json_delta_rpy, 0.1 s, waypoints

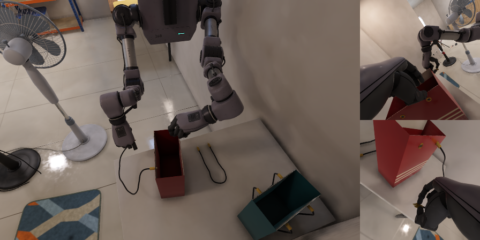R 588 -262 874, -19 -1 -98, 96 19 -19, 0, tips 14 35 108, 21 54 110, 5 44 63, -12 42 56, -28 40 51. L 660 -58 1007, -2 -34 -94, 8 94 -34, 20, tips 15 -30 124, 22 -64 125, 5 -64 125, -11 -40 66, -27 -37 59. Base. Camera 1077 -118 1615, -61 10 -78, 18 98 -2

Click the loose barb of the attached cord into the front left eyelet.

{"right": {"position": {"x": 28.3, "y": 1.7, "z": 29.7}, "rotation": {"roll": 0.1, "pitch": -3.1, "yaw": -9.2}, "grip": 0.01, "thumb": {"thumb_x": 3.0, "thumb_y": 13.6, "thumb_z": -7.1}, "index": {"index_x": -1.0, "index_y": -12.9, "index_z": -8.6}, "middle": {"middle_x": 0.0, "middle_y": 0.0, "middle_z": -0.1}, "ring": {"ring_x": 0.3, "ring_y": -1.3, "ring_z": 1.4}, "little": {"little_x": 0.3, "little_y": -0.3, "little_z": 0.8}}, "left": {"position": {"x": 0.1, "y": 0.0, "z": 0.0}, "grip": 0.21, "thumb": {"thumb_x": 0.1, "thumb_y": -0.2, "thumb_z": -0.5}, "index": {"index_x": 0.1, "index_y": -0.4, "index_z": 0.0}, "middle": {"middle_x": 0.0, "middle_y": 0.2, "middle_z": 0.0}, "ring": {"ring_x": -0.1, "ring_y": 0.0, "ring_z": -0.2}, "little": {"little_x": -0.4, "little_y": -0.4, "little_z": -0.4}}}
